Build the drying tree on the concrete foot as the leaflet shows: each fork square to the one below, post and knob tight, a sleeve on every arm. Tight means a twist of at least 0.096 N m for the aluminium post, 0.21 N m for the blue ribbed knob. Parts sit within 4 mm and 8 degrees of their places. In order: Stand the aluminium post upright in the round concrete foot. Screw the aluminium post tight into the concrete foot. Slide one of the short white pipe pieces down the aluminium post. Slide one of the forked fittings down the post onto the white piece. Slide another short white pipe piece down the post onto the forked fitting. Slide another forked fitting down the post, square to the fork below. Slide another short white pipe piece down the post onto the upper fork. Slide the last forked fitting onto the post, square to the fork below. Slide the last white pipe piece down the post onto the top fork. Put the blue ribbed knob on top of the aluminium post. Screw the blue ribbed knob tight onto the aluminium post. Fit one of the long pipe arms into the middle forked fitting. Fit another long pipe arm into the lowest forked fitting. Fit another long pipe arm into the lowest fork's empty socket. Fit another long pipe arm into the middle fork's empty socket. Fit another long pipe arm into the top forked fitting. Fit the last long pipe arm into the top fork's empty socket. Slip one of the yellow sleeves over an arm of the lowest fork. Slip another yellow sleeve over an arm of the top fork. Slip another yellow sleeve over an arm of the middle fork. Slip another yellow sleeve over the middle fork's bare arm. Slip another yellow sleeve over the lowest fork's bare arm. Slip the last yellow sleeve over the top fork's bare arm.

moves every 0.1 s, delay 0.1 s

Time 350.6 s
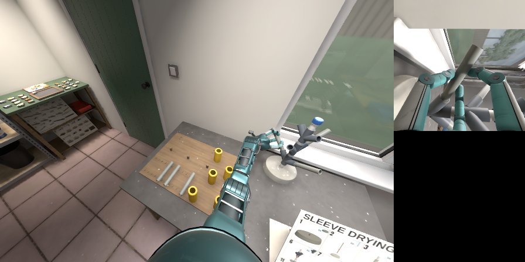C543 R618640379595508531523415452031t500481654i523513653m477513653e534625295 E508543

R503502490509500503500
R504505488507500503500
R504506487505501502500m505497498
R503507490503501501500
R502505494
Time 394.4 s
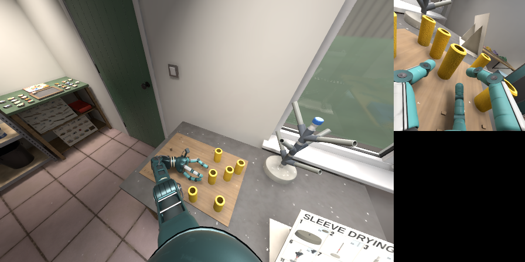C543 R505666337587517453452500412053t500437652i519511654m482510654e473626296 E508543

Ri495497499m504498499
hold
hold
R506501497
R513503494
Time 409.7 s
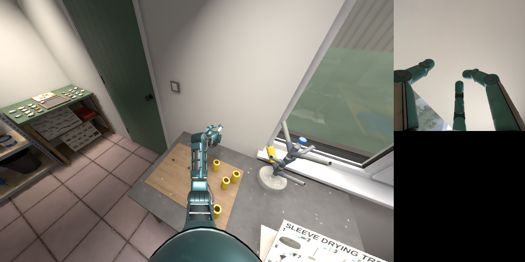C543 R533638402541513590465410528048t500436653i514508652m486508653e503636292 E508543

hold
R497503496497498497500
R492508491492496493500
R485515485485492487500
R480521479480490482500
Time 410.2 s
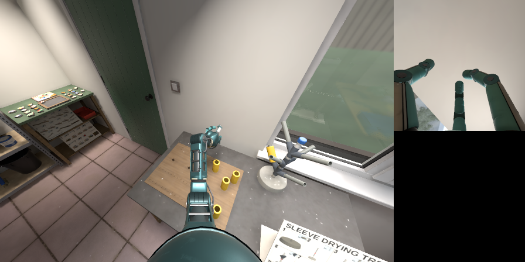C543 R530641399538518591457416534048t500436653i514508652m486508653e501638289 E508543

R478525473476488479500
R477527469472487478500
R477527468471486478500
R477527469470486478500
R478525469470486479500
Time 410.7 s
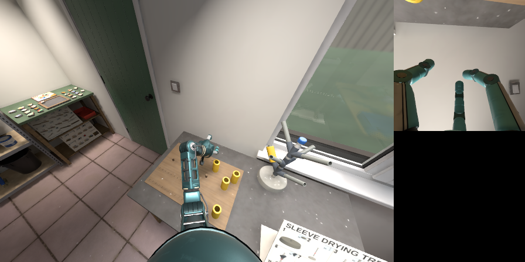C543 R518656383529549582421464549048t500436653i514508652m486508653e495642282 E508543

R477523469470486480500
R476523468470485481500
R476522469470484481500
R477521468469484481500
R478520467469484481500
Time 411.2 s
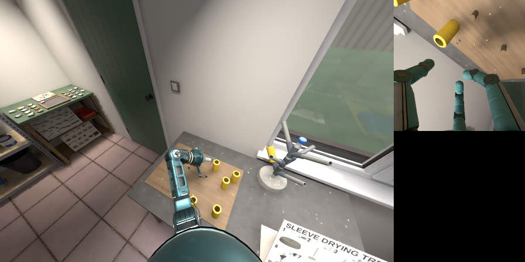C543 R505669365533577554406521527048t500436653i514508652m486508653e489644277 E508543

R478520466470484481500
R480518468472485483500
R488510480482491490500
R496503494494497497500
hold
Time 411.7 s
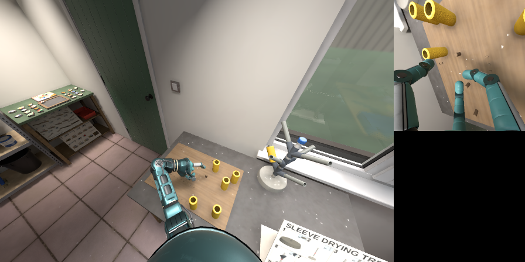C543 R496678349547584526414551489048t500436653i514508652m486508653e485644274 E508543

hold
hold
hold
R490507486487493492500
R481514471475485484500
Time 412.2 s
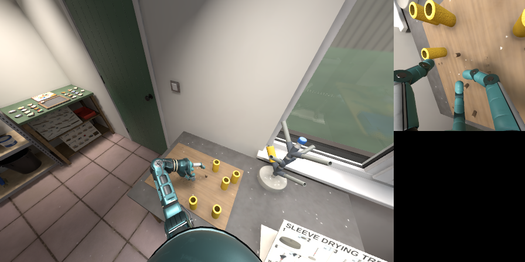C543 R496678349547585525415551487048t500436653i514508652m486508653e483644274 E508543

R478515466471482481500
R477515467471482481500
R477514467471482481500
R478514467472481482500
R481514466472481481500
